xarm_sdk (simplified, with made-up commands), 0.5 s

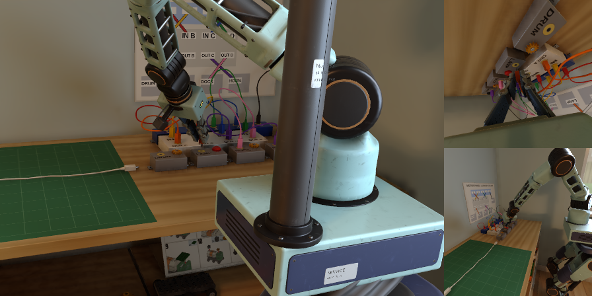R 594 13 81, 48 -48 -74, 71 70 1, 12. Base. Camera -597 453 501, 87 -37 -34, -37 -93 6
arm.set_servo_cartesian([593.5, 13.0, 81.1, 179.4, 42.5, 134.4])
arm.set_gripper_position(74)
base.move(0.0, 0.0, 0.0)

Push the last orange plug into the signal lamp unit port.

arm.set_servo_cartesian([592.6, 14.0, 70.6, 180.4, 42.4, 135.0])
arm.set_gripper_position(43)
base.move(0.1, 0.0, 0.0)
